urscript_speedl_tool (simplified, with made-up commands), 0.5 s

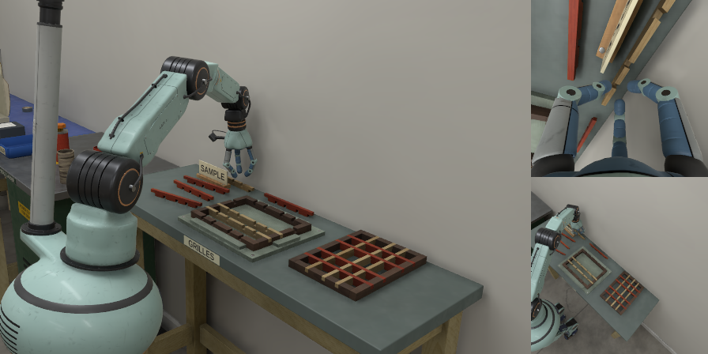R -67 576 1742, 8 99 6, 77 -10 64, 28, tips 0 -22 146, 18 11 146, -19 11 146. Base. Camera 633, 1 32 95, 100 -3 0

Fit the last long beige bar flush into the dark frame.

speedl(in_tool([0.008, 0.004, 0.015, 0.00, 0.00, 0.00]), a=5)
rq_move(205)
set_thumb([0.000, 0.000, 0.000])
set_index([0.000, 0.000, 0.000])
set_middle([0.000, 0.000, 0.000])
set_base([0.000, 0.000, 0.000])
